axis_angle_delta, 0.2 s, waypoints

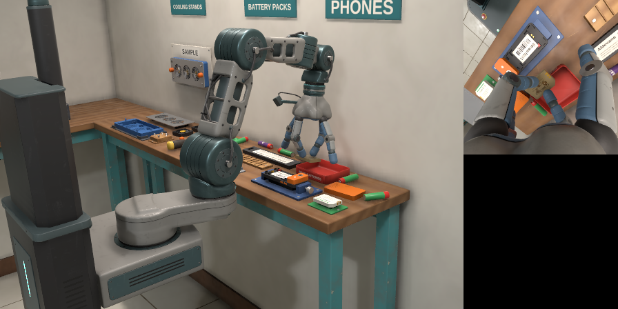R 569 -13 888, -14 0 -99, 99 -1 -14, 20, tips 0 -19 157, 97 0 156, 0 20 158, -98 0 156. Camera -434 -1061 1347, 55 78 -30, 81 -59 -5

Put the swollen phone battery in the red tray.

position: 4.6 -1.4 -0.3; rotation: -0.02 -1.00 0.00 6.6; gripper: 0.5; thumb: 0.0 2.4 -1.4; index: 0.0 0.0 0.0; middle: 0.0 -3.5 -2.4; ring: 0.0 0.0 0.0
